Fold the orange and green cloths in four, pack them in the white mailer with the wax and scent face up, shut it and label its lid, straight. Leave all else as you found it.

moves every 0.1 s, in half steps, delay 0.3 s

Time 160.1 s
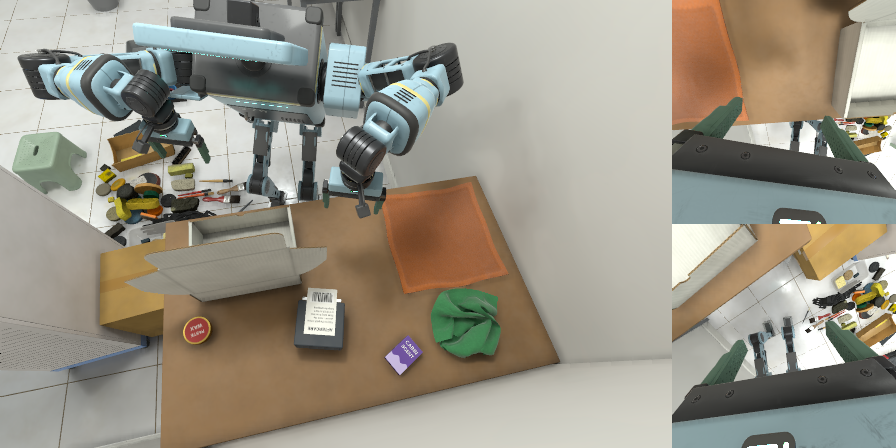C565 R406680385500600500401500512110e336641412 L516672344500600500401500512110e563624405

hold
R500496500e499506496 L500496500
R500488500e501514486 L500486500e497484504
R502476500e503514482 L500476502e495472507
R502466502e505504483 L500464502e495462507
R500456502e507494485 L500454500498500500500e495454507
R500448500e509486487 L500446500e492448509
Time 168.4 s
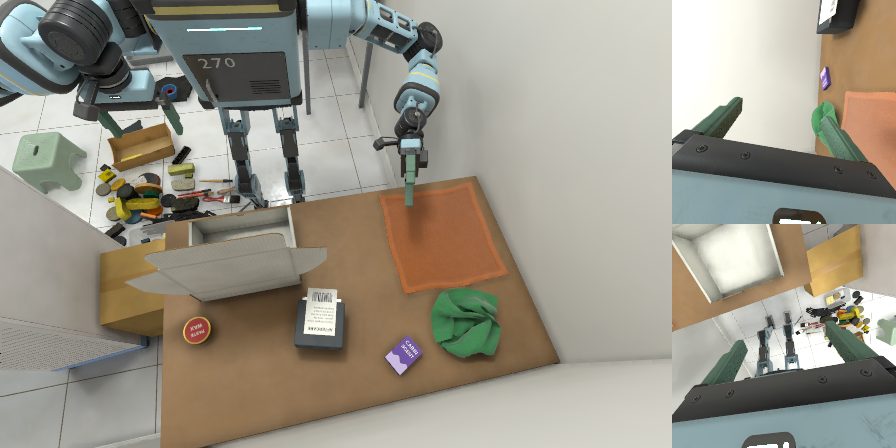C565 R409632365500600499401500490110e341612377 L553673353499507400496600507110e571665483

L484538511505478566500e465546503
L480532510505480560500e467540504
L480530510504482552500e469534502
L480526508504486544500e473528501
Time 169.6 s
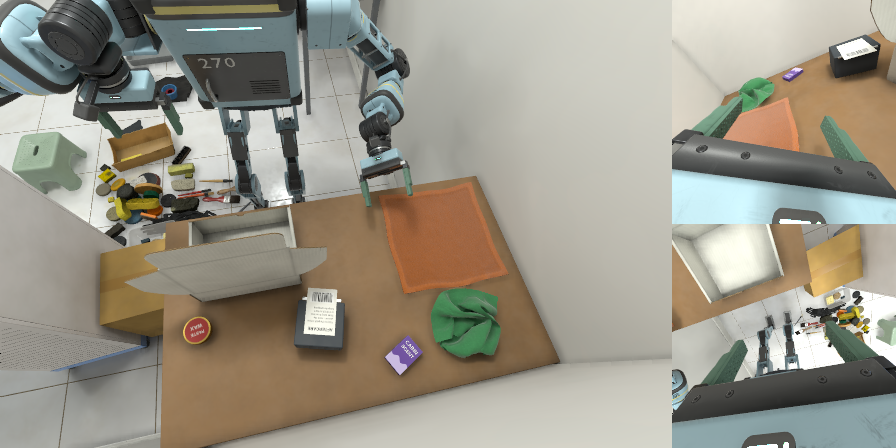C565 R409632365500600499401500490110e341612377 L544688358516524404416554499110e555686485

R532550512520532483460e484500507 L494498489503498507460
R563596522539564469460e472526509 L490498480504496513460
R572602526549578467460e477558504 L487500475505496515460
R576586529553578468460 L487500475505496515460
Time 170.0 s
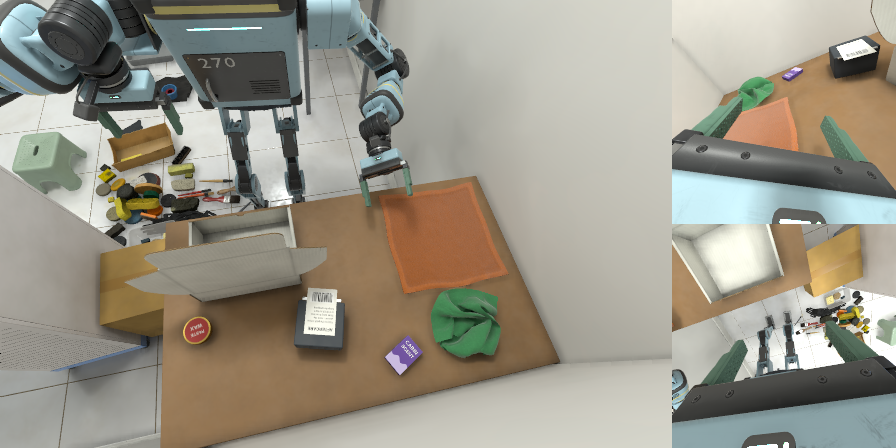C565 R414640367509599508400508506093e340612378 L543688357516525405414551499096e555686484

R578568529559578471469 L487500475507494516466
R576552527560578473500 L488502477508494514500
R574536516561576477500 L488502477508494514500
R572524508565574478500 L486504477509494514500
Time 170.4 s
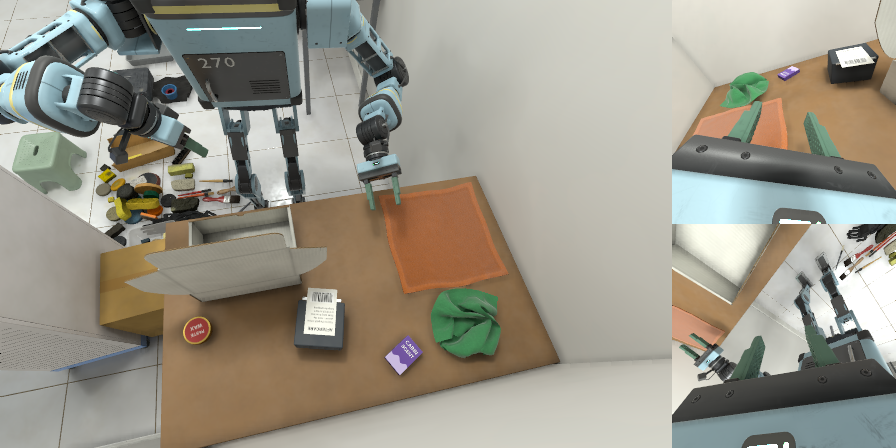C565 R430656372542585532424514563041e336626378 L541688351517532407409541497040e554688476

R567514499567572480500 L488504477509494514500
R565508490569572481500 L488504477511494514500
R561500479571570481500 L488504477511494514500
R557496468573568482500 L488506477512494512500
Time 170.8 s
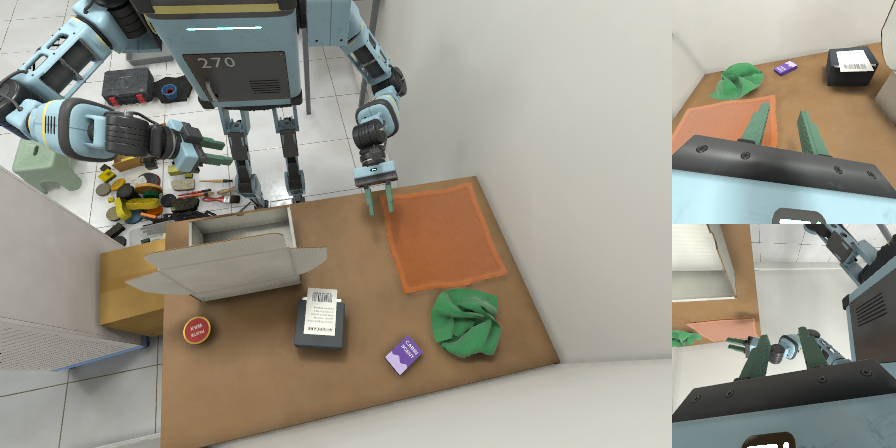C565 R445661374572559536468482593041e334639380 L538689346517540410405531496040e552691467

R551496457573566482500 L488508477512494512500
R545494448573566482500 L488506477512494512500
R538494440575564480500e502504500 L488506479512494511500
R531496433576562478500e503488493 L488506479512494511500
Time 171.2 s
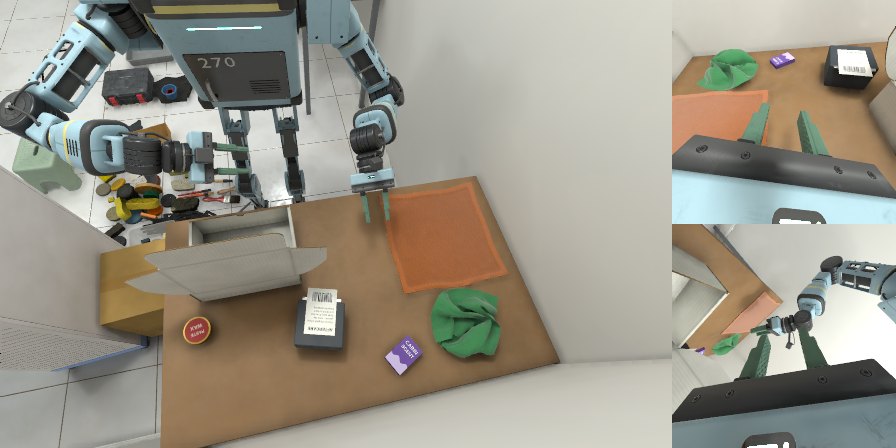C565 R456660366593532520506436576041e334648383 L535690341517549414403522494040e549692458

R525500425576562476500 L486506479512494511500
R517504424574562476500 L485508481514494511500
R507506420574562474500 L485504481515494509500
R500514418575562472500 L485506481515494509500
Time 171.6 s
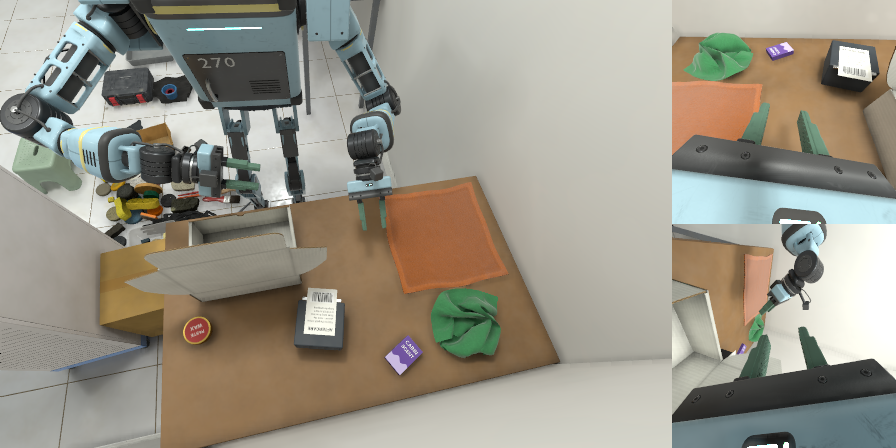C565 R463660352598514489516404523041e335646381 L532692337516558420402515491040e546693448

R495524422573562471500 L483506480515494509500
R490528427571562471500 L483504482515496509500
R484532434569562469500 L481502484515496509500
R482538444567562468500 L481504484517496507500
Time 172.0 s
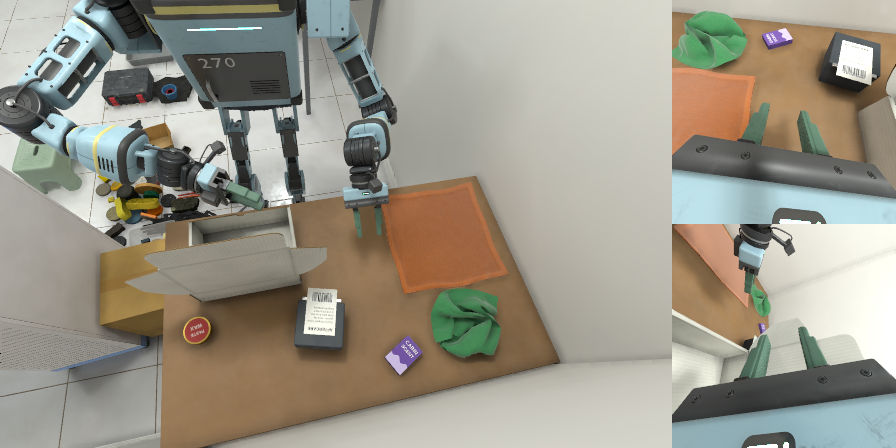C565 R463663337590510457497404471041e341637377 L530693333515566427401510488040e542693439

R480542455567564468500 L481502484517496507500
R478544467567566468500e544528492 L481500484515496507500
R479548484565568468500e548530493 L478500488515496507500
R480550500563570469500e554534496 L476498487517496507500
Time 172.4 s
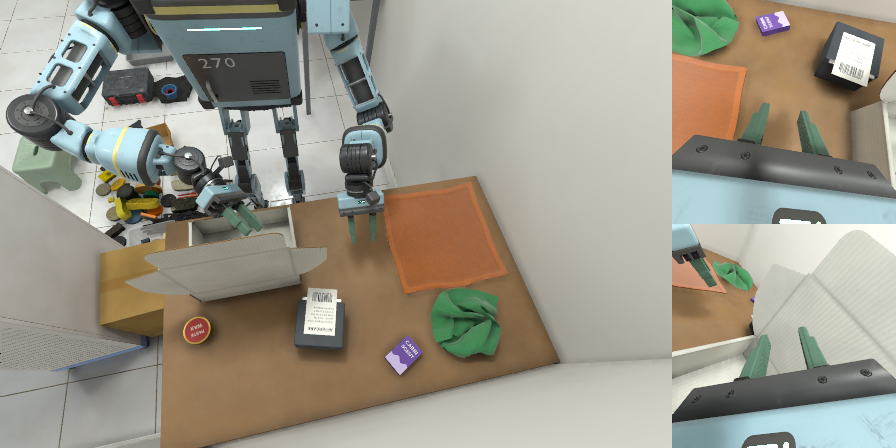C565 R460671324566523428455435439041e349643375 L525693330513576436401505486040e537690429

R484550521562570473500e560536497 L476498489517498505500
R486544540564570476500e565534500 L476496489515498505500
R493538566565572480500e573532502 L475498491515498505500
R497524587564572486500e582514500 L475494491515498505500
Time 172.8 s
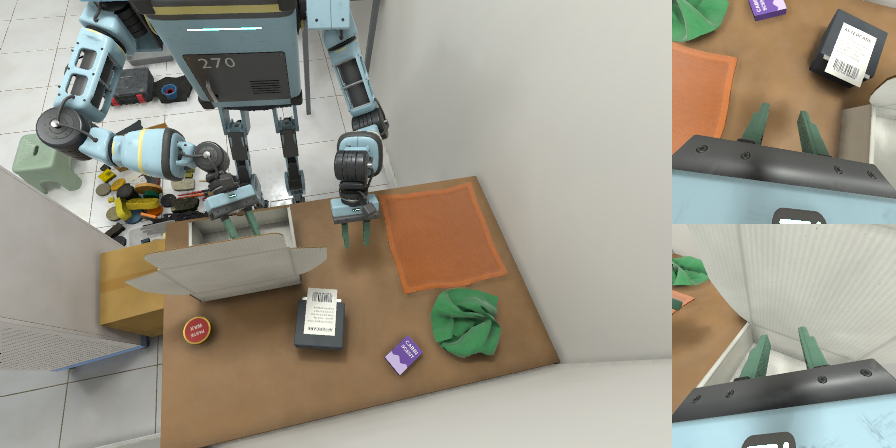C565 R455683325530554421412484455041e360649374 L520693327510584447401502484040e533687420

R504508617566572495500e590502499 L475496493517498505500
R508490628563564502500e584478496 L476494495516500503500
R506486585540538504500e552474494 L484496497
R501492529514514503500e517484497 L494498499502500500500
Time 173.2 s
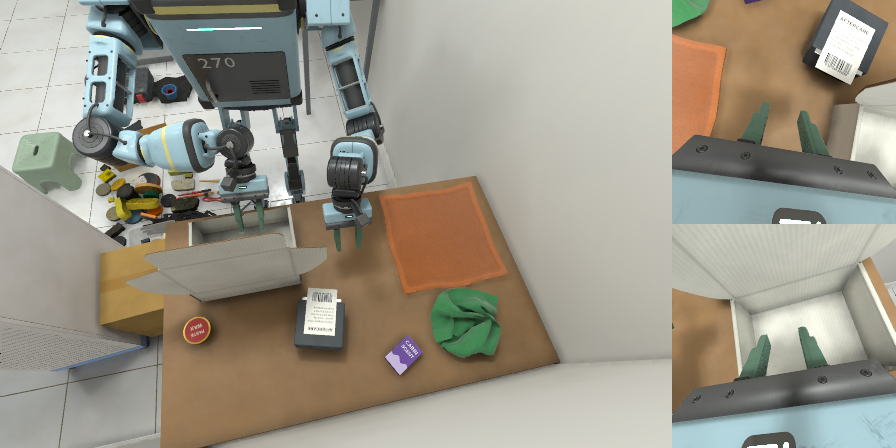C565 R455687342503582443400503498041e377654374 L515692325508590457401500483040e528683413

hold
R500498498500500500500
hold
B502502507
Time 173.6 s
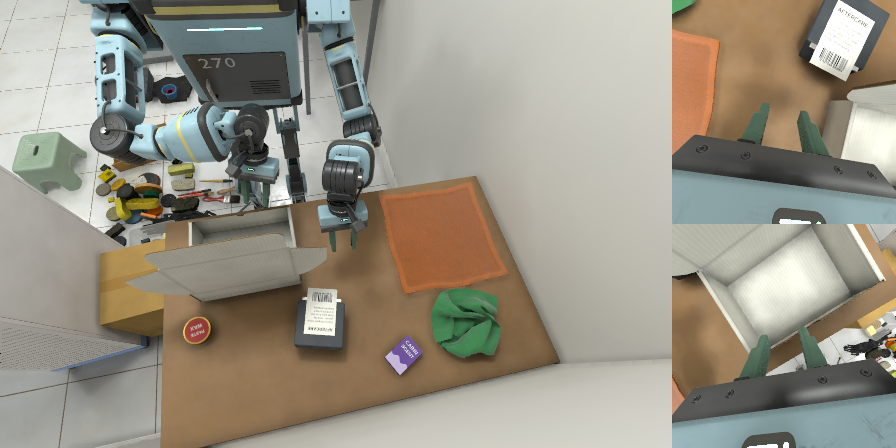C565 R455685353493591459401500516041e384650373 L513692325507591460401501483040e526682410

B504505519
B507509532
B511513544
B513517555
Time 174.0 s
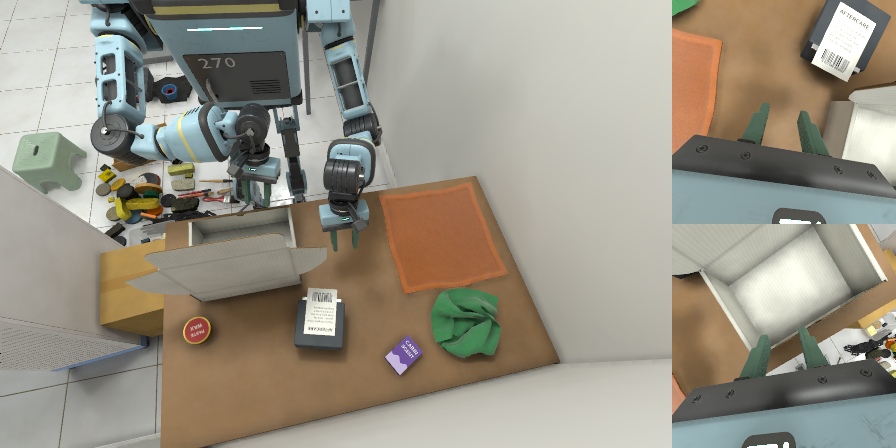C565 R459685353494591459401500513041e387650371 L517692326508591460402501481040e529682412

B515519564
B516521570
B517522574
B517522577
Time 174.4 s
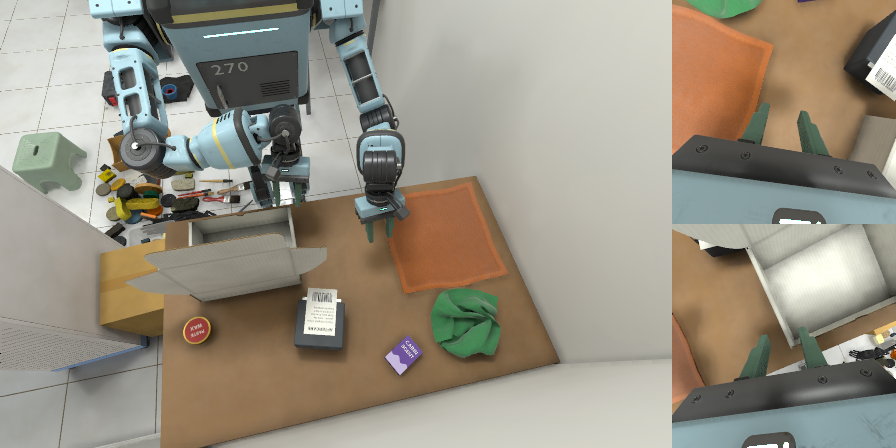C565 R484685354501591459400500498041e410650360 L546692336514591462406501466040e544682423

B516521574
B515521571
B514519564
B513516556
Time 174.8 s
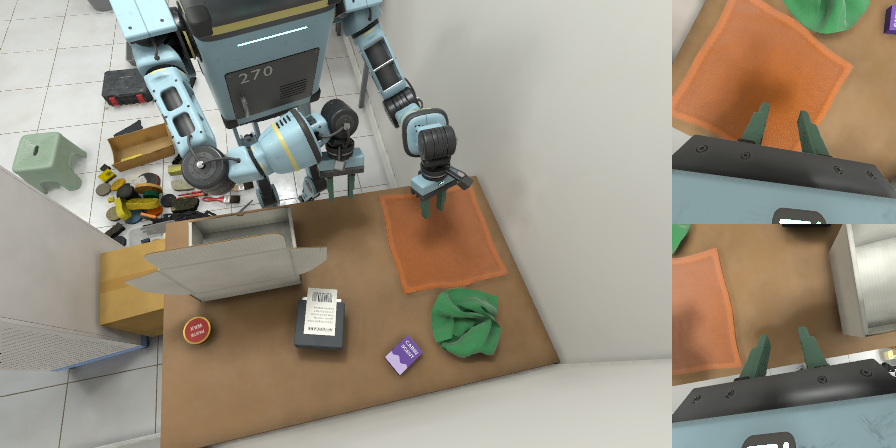C565 R520686362510591460403500475041e446650352 L584692358523591466416500445040e562682443

B511513547
B508510535
B505506522
hold
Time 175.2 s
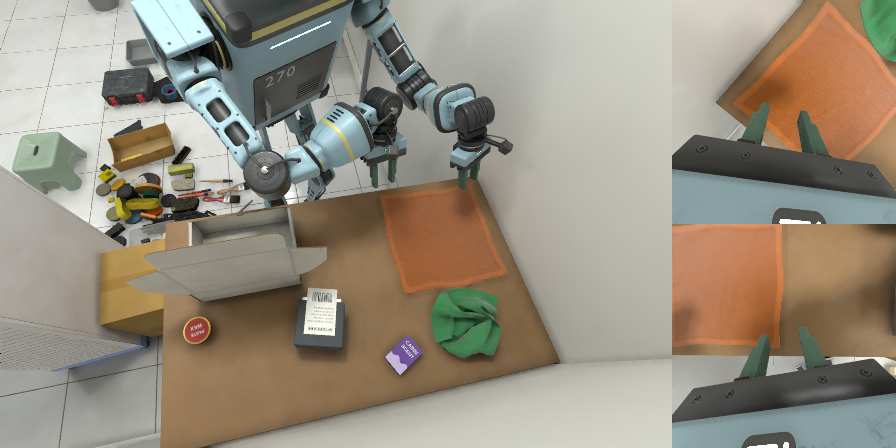C565 R547686374517591463410499457041e474650350 L610692383528591471428500431040e572682460

hold
hold
L500500500
R502500500
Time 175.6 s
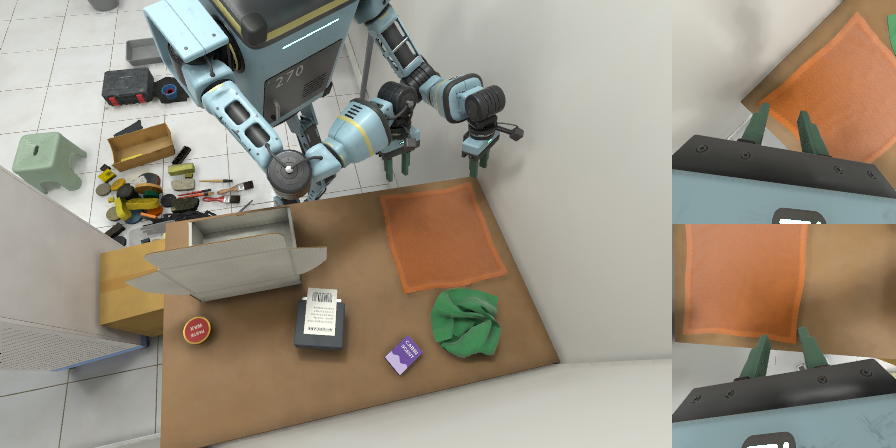C565 R550685377518591463411500455041e480650351 L613692387529591472430500429040e574682464

hold
hold
hold
R502522498500500500497 L504516499500500500497
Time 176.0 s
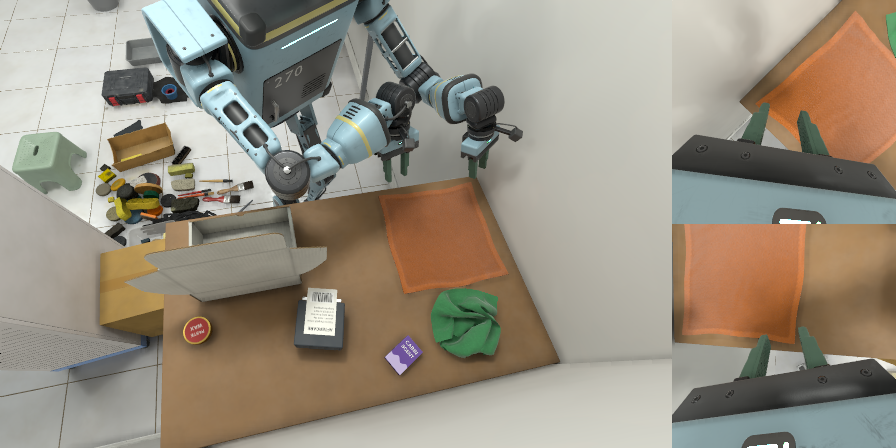C565 R550685376518591463411500455041e480650351 L613692387529591472430500429040e574682464

R509560498500502500500 L511548498
R513590496500504500500 L516572499
R515596497500504500500 L519576498500498500500
R513592496500504500500 L517572497
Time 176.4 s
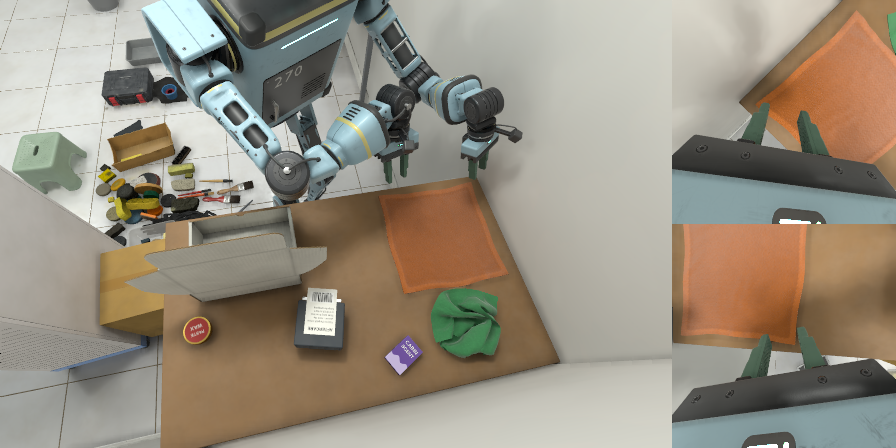C565 R551694376518591463410500456038e479653352 L615699387529591472430501429037e573683465

R511592498500504500500 L515572497
R508584500 L510568500
R504570499 L506562499
R500548500500500498500 L502546500
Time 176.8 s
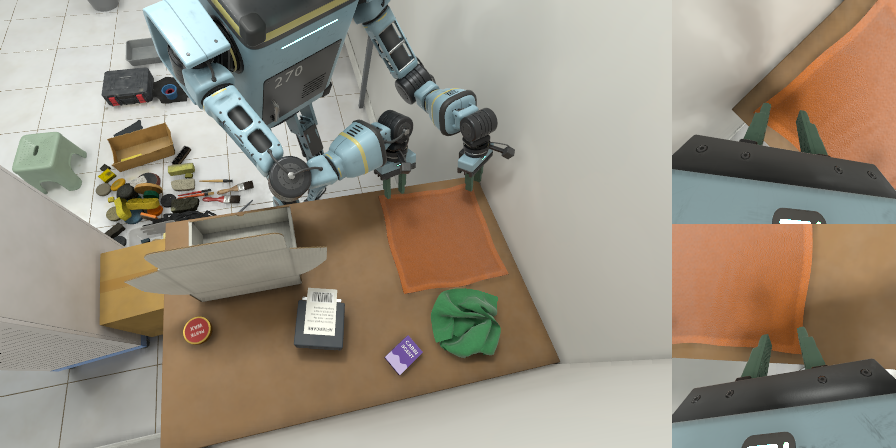C565 R554714375516591463409499459038e479662356 L618715386529592472430501428037e571687468

R498524500 L500524500
R498510500 L498512502
hold
hold
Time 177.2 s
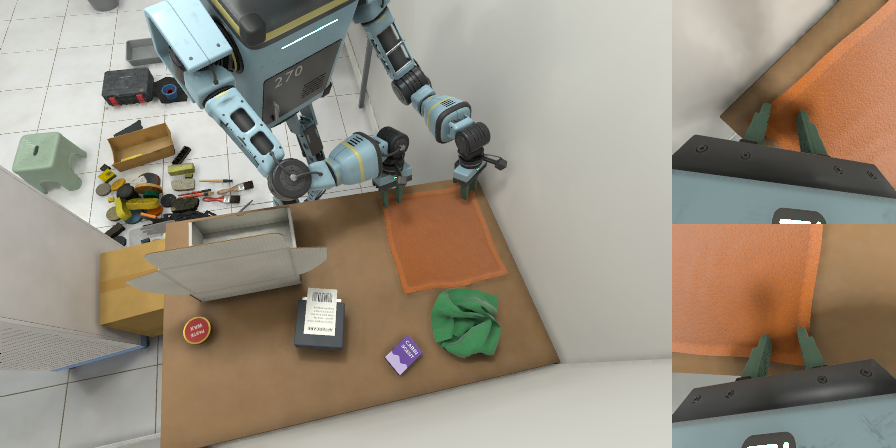C565 R554722375517591463409500459038e478667359 L619721386530591472430500428037e569688469

L500510502
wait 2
R504506503502500502490 L496510497502500502490
R507504503502500502490 L493508495502500502490
R509504504500500502490 L491508492502500502490
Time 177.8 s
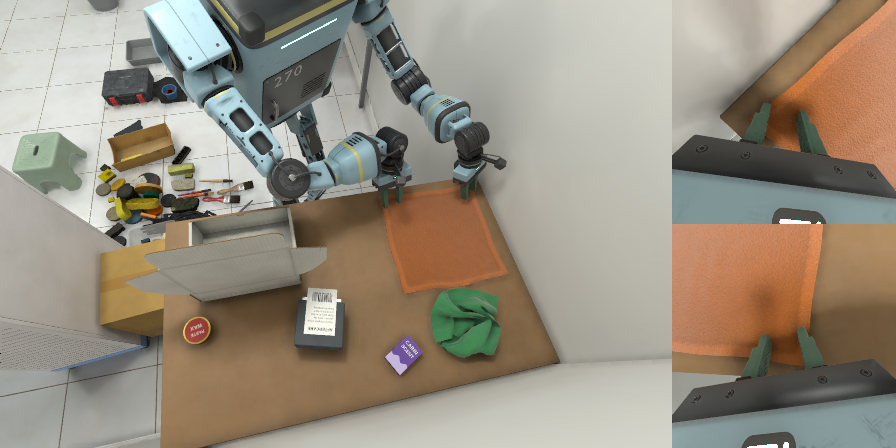C565 R554722375518591462409501459037e477667359 L619721386530591471430500428037e569688469

R511504504500500500490 L491508492502500500490
R509504504500500500491 L489508492500500500490
R510504502502500500491 L491508492500500502491
R510504502502500502495 L491508492502500502492
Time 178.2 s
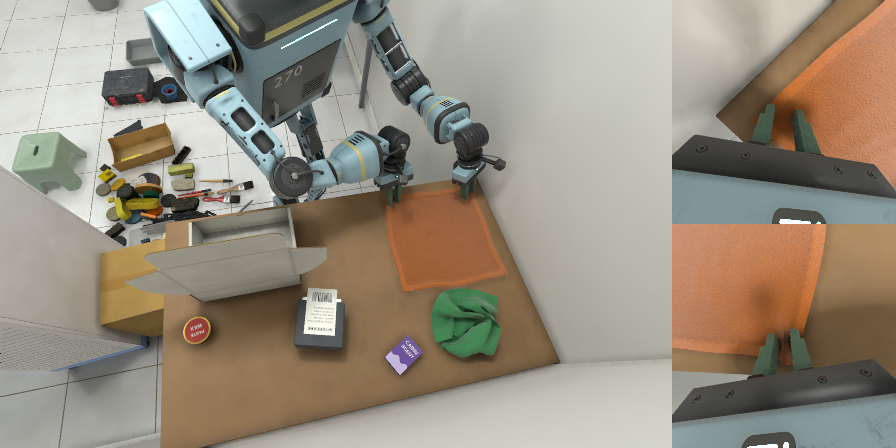C565 R556722376517591462409500459017e479667360 L618721384530591472431500428018e568689468

R507504503 L493508495502500500495
R504498501 L495502495
R502494500 L498498500
hold
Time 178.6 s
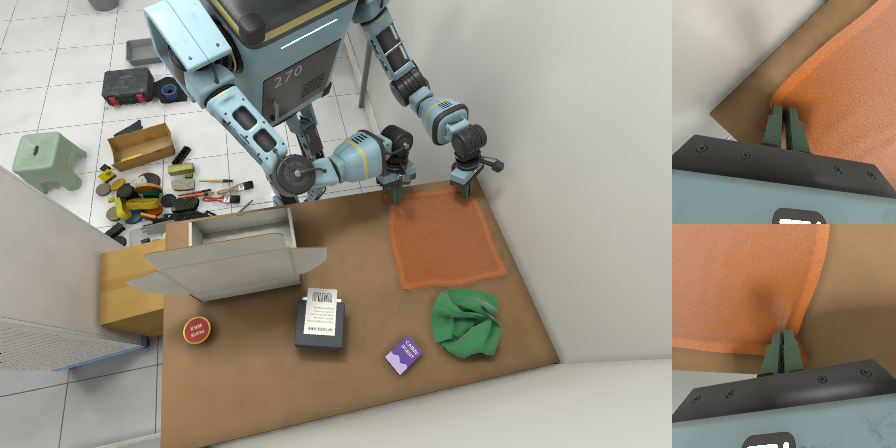C565 R558722377516591463409500459004e481667362 L616721383530591472431501428000e568689467

R500498500500500500490
hold
L500500500
R500500500 L500500500500500502510
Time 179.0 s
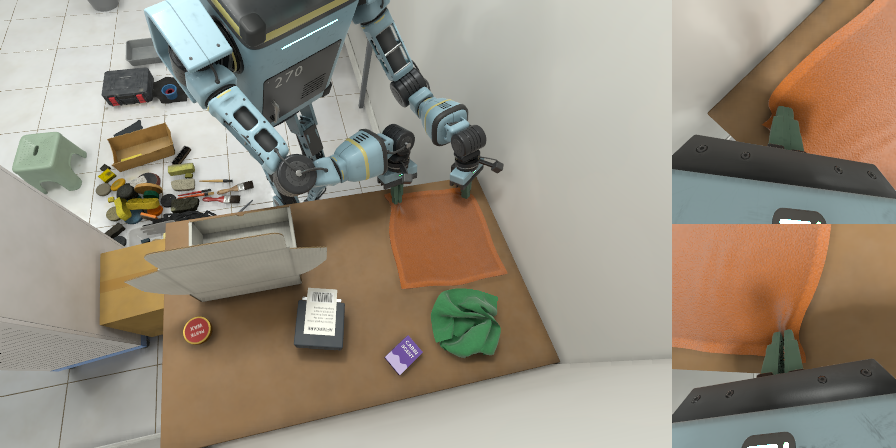C565 R558721377516591463409500459003e481666362 L616721383530591472431500428000e568689467

L504502503
L507504507500500500522
L508504510
L508502510500500500512
L510502510
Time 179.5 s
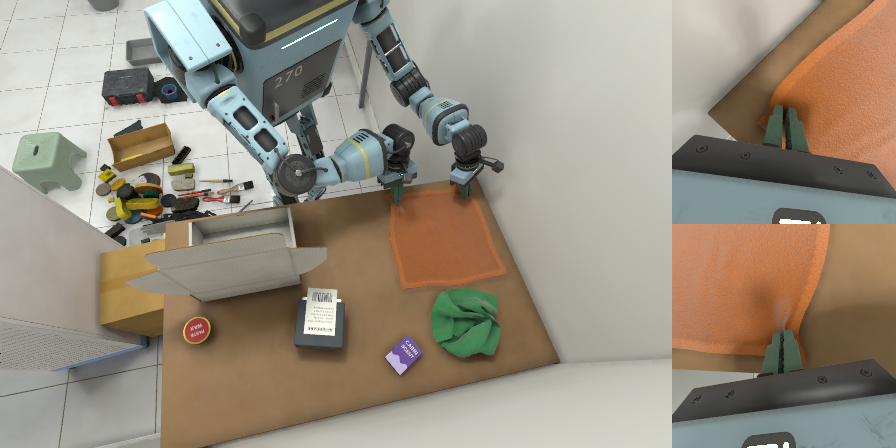C565 R558721377516591463409500459003e481666362 L617721384529591472431500428022e568689467

L510502510500500500506
L508502510
L505498507
L502472502
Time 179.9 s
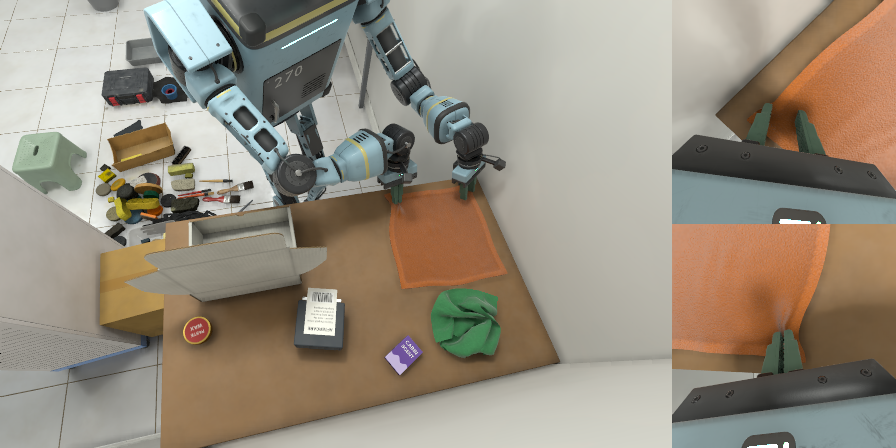C565 R558721377516591463409500459003e481666362 L618721385529591471431500428039e569689469

L500448498
L499458496
L498486498
hold
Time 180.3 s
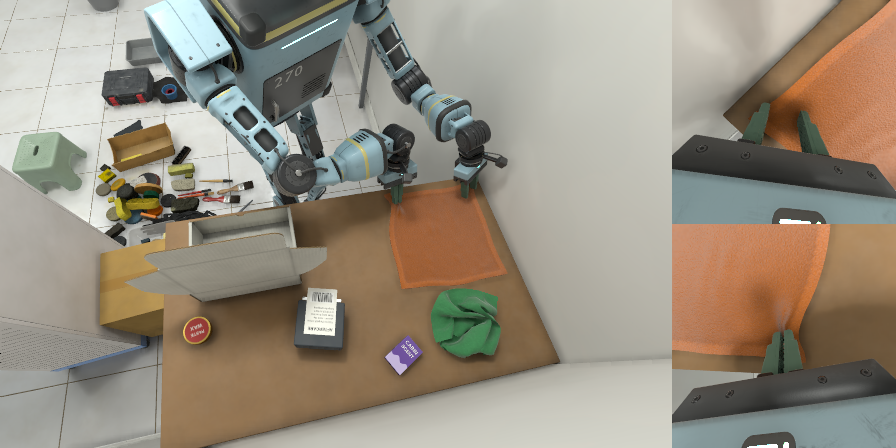C565 R558721377516591463409500459003e481666362 L619717386529591471431500428040e570687469

hold
L500506502500500500497
L497532506500504500497
L497556507502506500500
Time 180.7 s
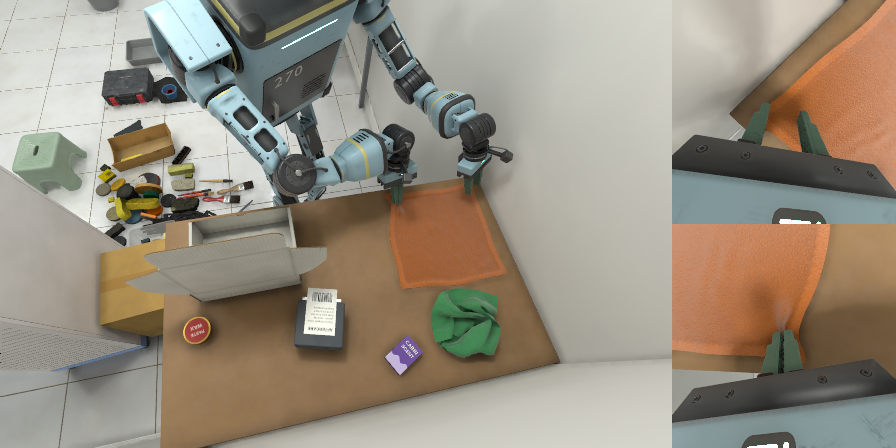C565 R558721377516591463409500459003e481666362 L619714386529591471431500428040e571687468

L497548506502506500500
L498520502
L498510502
hold
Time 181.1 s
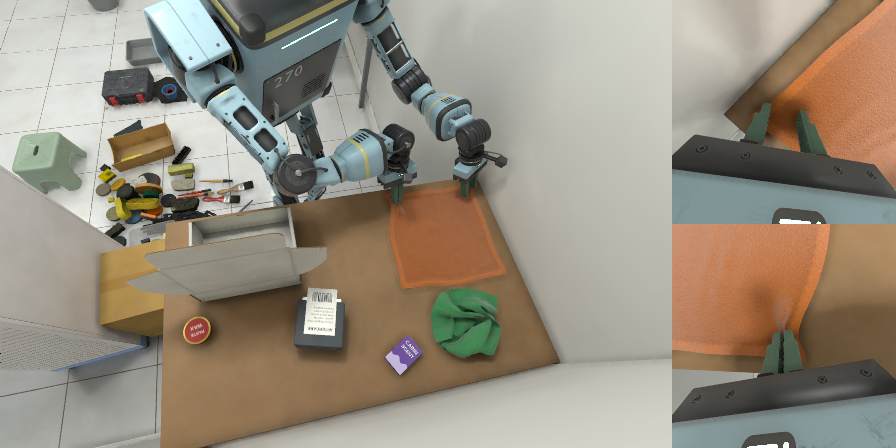C565 R558721377516591463409500459003e481666362 L619721387528591471428500430037e569689470

hold
L496510499500500502490
L493510495500500502490
L489510492502500500490
L487510491
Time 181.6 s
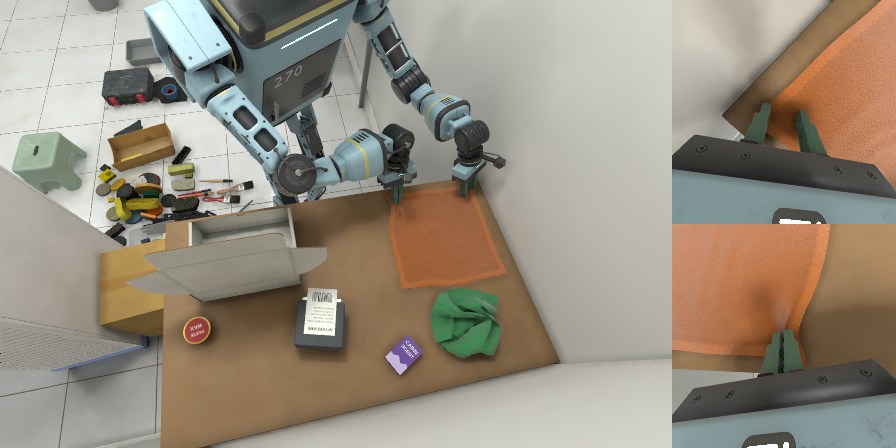C565 R558721377516591463409500459003e481666362 L618722387529591470428500431037e569689471

L489510492502500500490
L489510492502500502490
L491510494502500502490
L493508495502500502492
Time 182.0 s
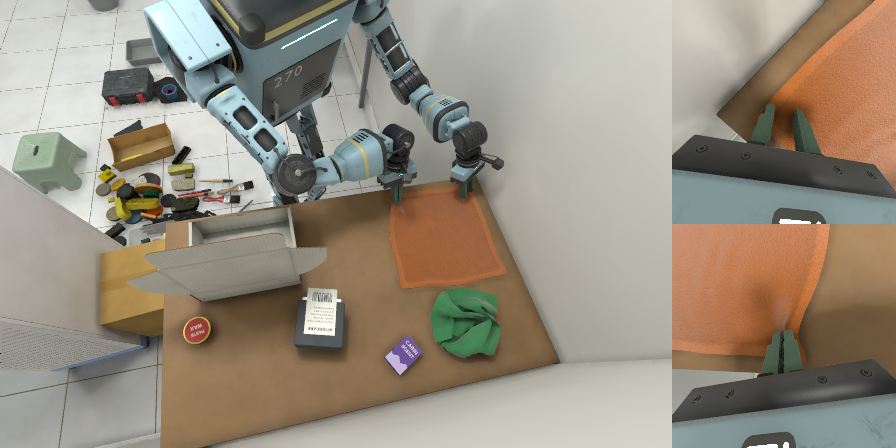C565 R558721377516591463409500459003e481666362 L617722385529591470428500431020e568689469

L494504499502500502495
L496500499
L500500500500500500500
hold
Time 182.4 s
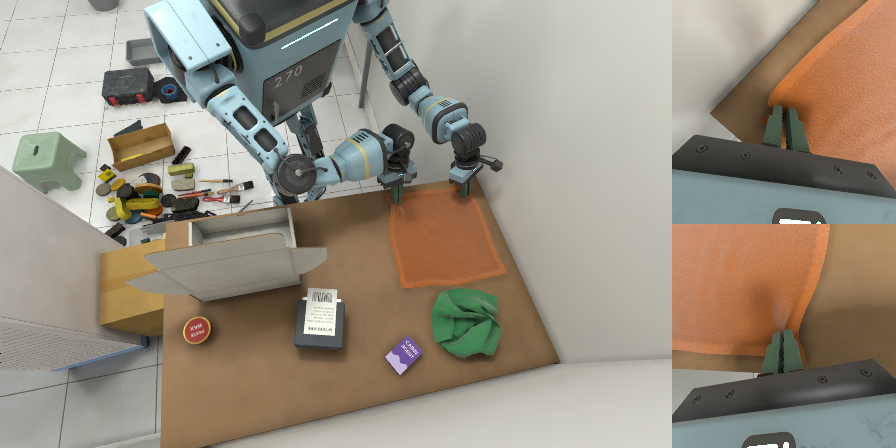C565 R558721377516591463409500459003e481666362 L615721384528591471428500430004e568689468

hold
R500454490493494495500 L494454499493500495500
R498406479484490489500e494458460 L489406496486500487500
R497384475482488486500e491446453 L485386495485500485500
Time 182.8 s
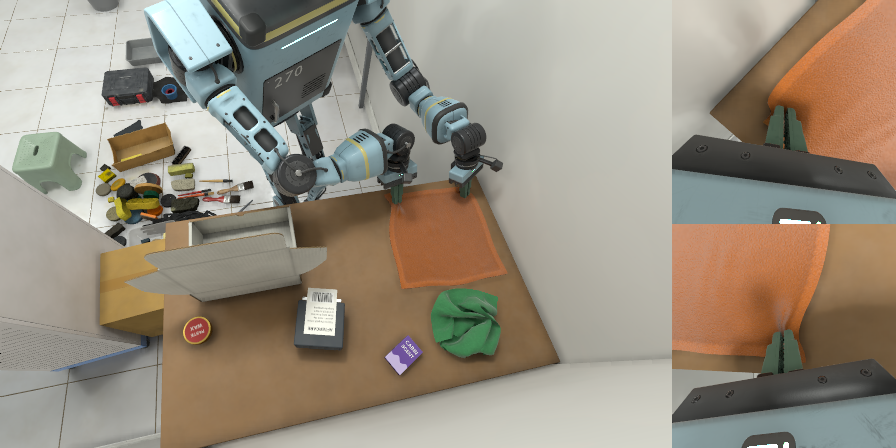C565 R558720377517591463409500459003e481666362 L615721384529591470428500430004e568689468

R494392470482486488500e488450459 L480394498485500485500
R494392460480486488500e480448455 L474392495483500482500
R491394453480486486500e474446454 L469394494483500482500
R488396449480486486500e466446453 L462396495483500482500
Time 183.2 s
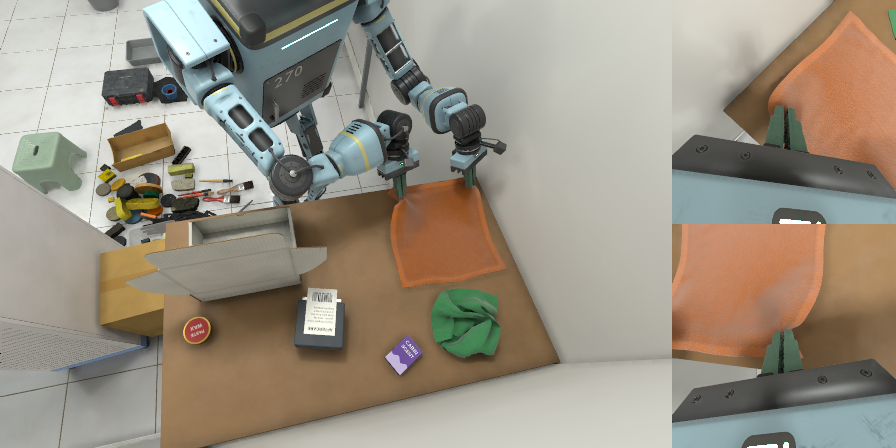C565 R557696371530583453413503450003e479657353 L611696384539583459428500431004e569689470

R486396446478486486500e462446454 L460396494481500482500
R486400446478486486500e458448455 L458400496481500484500
R486398444478484486500e453448458 L460398496483500484500
R486396444480484486500e448448461 L460398496483500482500
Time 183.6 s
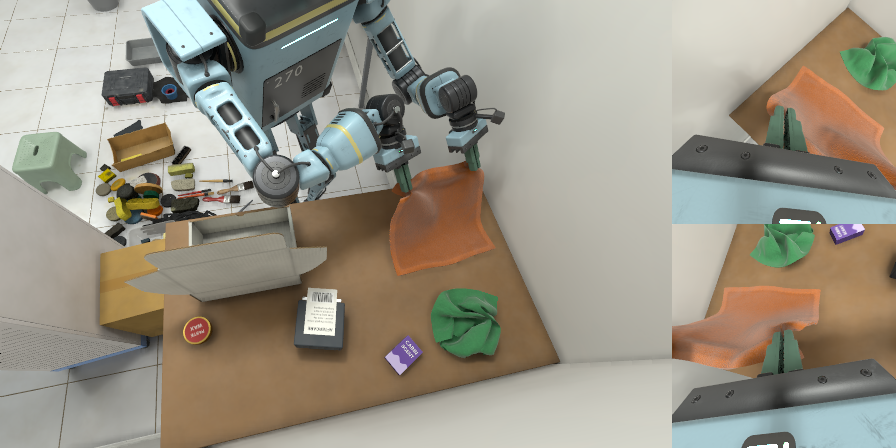C565 R554676361542572445419503442003e472645343 L604676383548572450428500431004e570687468

R486394444480484486500e446450465 L458396496481500482500
R484398446480486486500e443454469 L458398496481500482500
R485404450480486486500e446458475 L462404497483500482500
R492438470487490491500 L476438497
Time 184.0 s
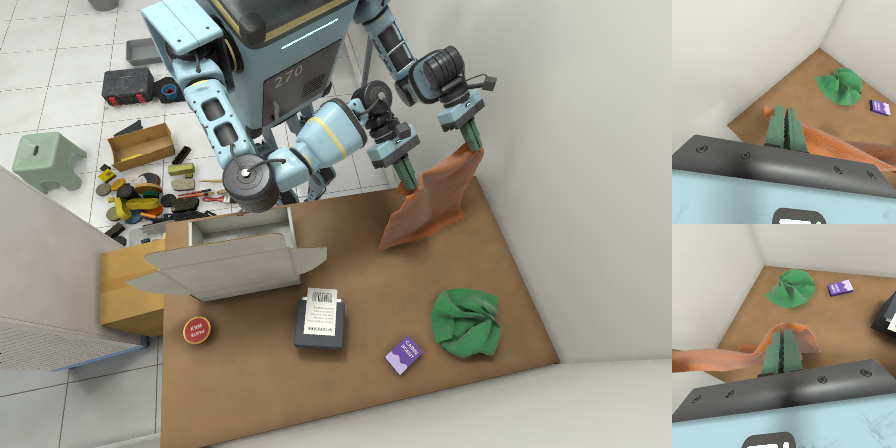C565 R551651348557557440427501432003e461634334 L594652382557556440428500431004e571684461

R498482489 L492480498
R502500500498500500500 L502500500500500500500
hold
hold
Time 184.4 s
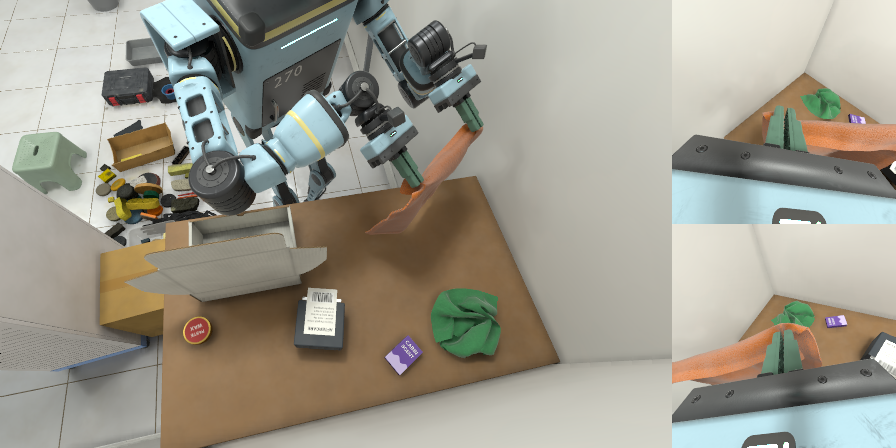C565 R549640342563549440431500428003e453628331 L589641382561549437428500431004e572679456

hold
hold
hold
R522528480507500505500 L521528478505500505500
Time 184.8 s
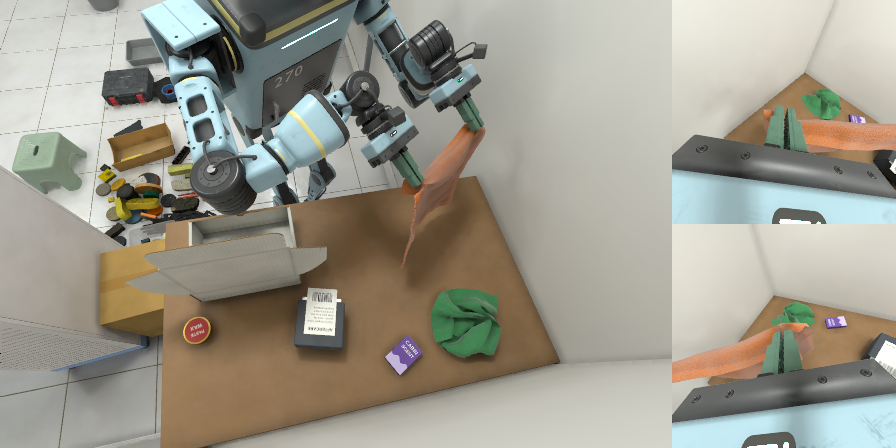C565 R549640342563548439431500428003e454628331 L589641382561549437428500431004e572679456

R541554457512500512500 L541554457512500511500
R549566448512498512500 L548566450514500513500
R548564450510498510500e519518508 L548564450510500510500
R548566450508500510500e524516511 L549566448508500510500
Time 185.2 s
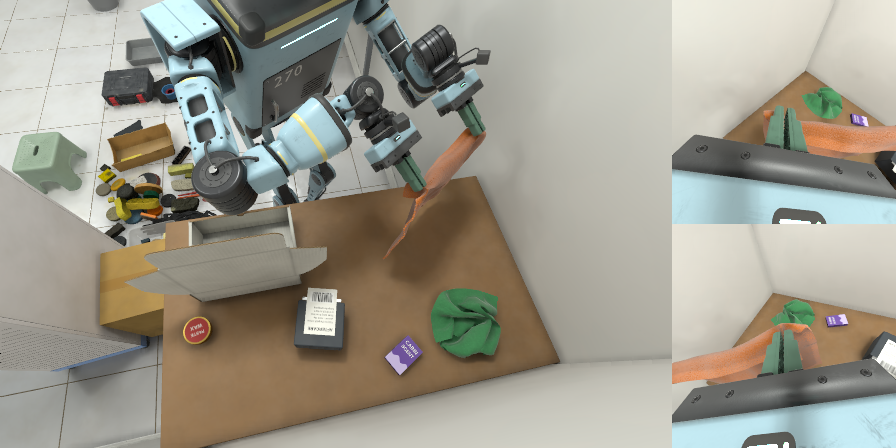C565 R553645338560554441430500428003e455630332 L594646378559554440428500431004e571679456

R551568447508500510500e529520516 L551568447509500508500
R551570445507498507500e533522519 L553568447507500507500
R551568449507498507500 L551568447507500507500
R548568452507500507500 L547566448507500507500
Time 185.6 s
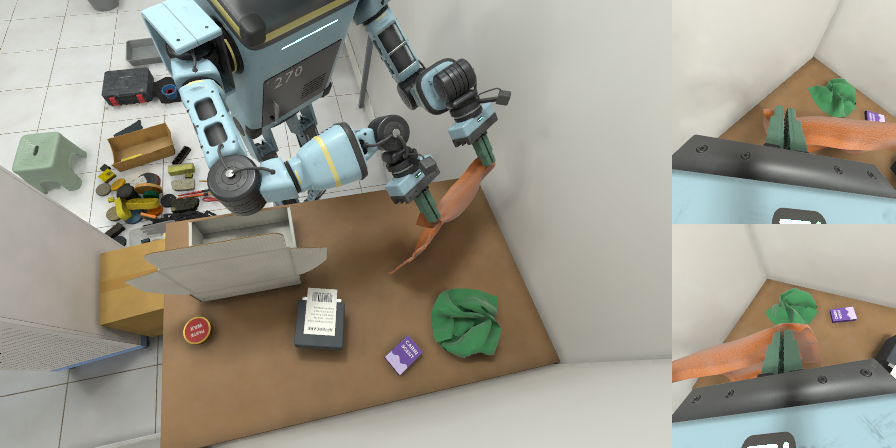C565 R566661325555563446430500428003e461635334 L606663365554563445428500430004e570679454

R548566452507500507500 L546566450507500507500
R546568452507498507500 L546568452509500508500
R546568454509498508500 L544568453509502508500
R538558463507500507500 L536558462507502507500
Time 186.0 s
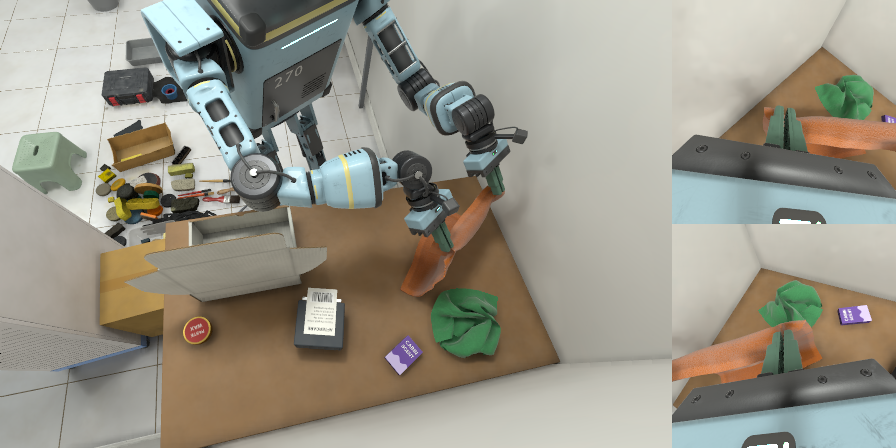C565 R576676315552569450431500428003e470639340 L617677354550569449429500430004e570675449

R528550473507500507500 L528550471507500507500
R523544478507500507500 L523544478507500505500
R510550492508500510500 L509550487511500508500
R495556507511500514500 L493556505514500513500
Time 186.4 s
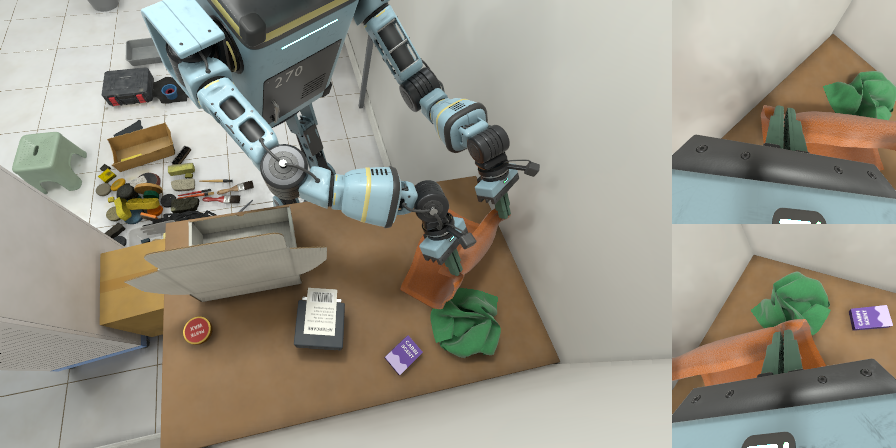C565 R584689307548575454431500428003e482642350 L624690346546575453428500430004e569668442

R477556524517500518500 L475556524515500517500
R463548542519500518500 L462548539517500518500
R451542554519500518500e457522457 L449542551519500518500
R441538560519500520500 L440536560521500518500
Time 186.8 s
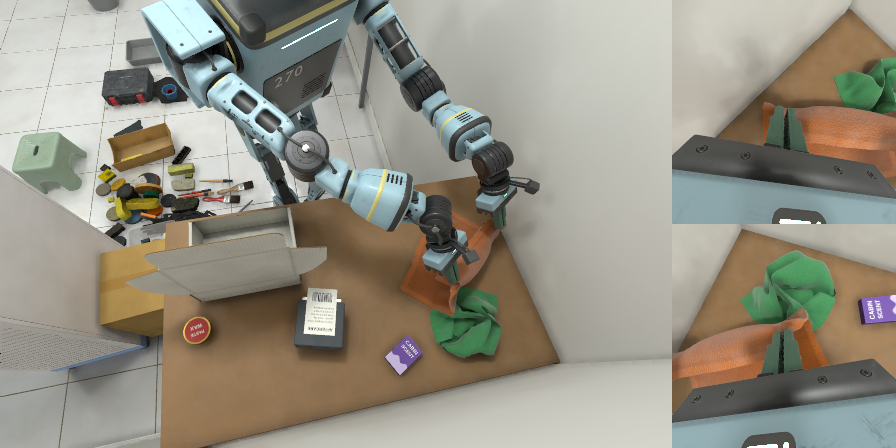C565 R582700310539584462431500428003e490643360 L622701348538584461428500430004e568665438

R439536563519500520500 L437534561519500518500
R443530560517500518500 L444528558517500518500
R462520539512500512500 L464518540512498512500e498520520
R485508515 L485508515
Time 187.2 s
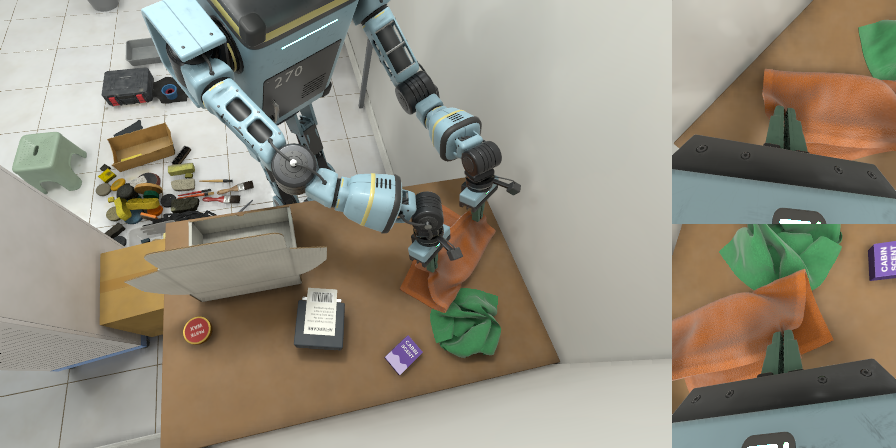C565 R572707321528592473431500428003e481649351 L610708359528592472428500431004e566675444

L498502502502500500500
R500500500
hold
hold
